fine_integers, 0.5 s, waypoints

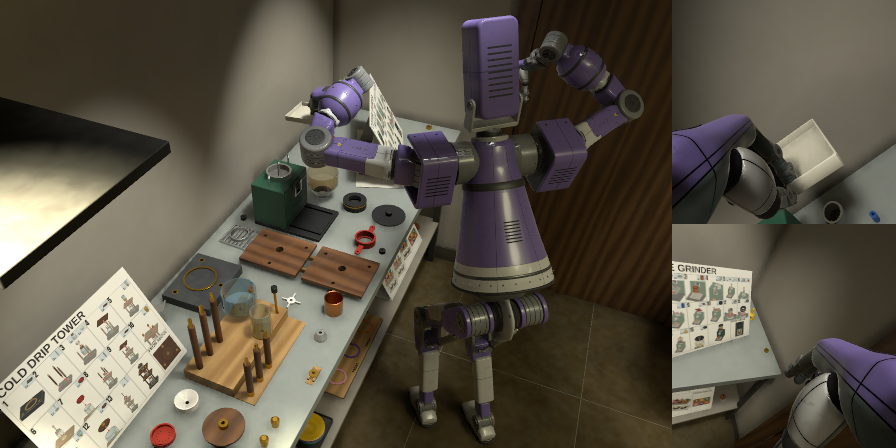R 423 -250 401, 0 0 -100, 99 16 0, 96, tips 15 -12 123, 21 106 124, 4 106 125, -12 107 122. L 534 398 328, 16 19 -97, -61 -75 -25, 0, tips 15 -40 124, 24 -53 126, 6 -54 125, -10 -43 56. Base. Camera -1208 746 1313, 75 -18 -64, -22 -97 1
42322,-25029,40095,-20405,-23875,13,9600,1497,-1211,12304,2108,10574,12420,400,10640,12529,-1250,10680,12159,53431,39785,32807,-27367,9720,-1220,0,1529,-4029,12376,2449,-5264,12585,609,-5365,12541,-991,-4294,5560,0,0,0

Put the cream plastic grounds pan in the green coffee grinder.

42257,-25106,40096,-20416,-23882,-15,9600,1492,-1200,12307,2112,10562,12425,393,10631,12533,-1256,10666,12164,53356,39718,32876,-27349,9718,-1239,0,1798,-5741,11672,2129,-4261,12193,530,-4457,12118,-989,-4298,5553,-12685,-387,1936
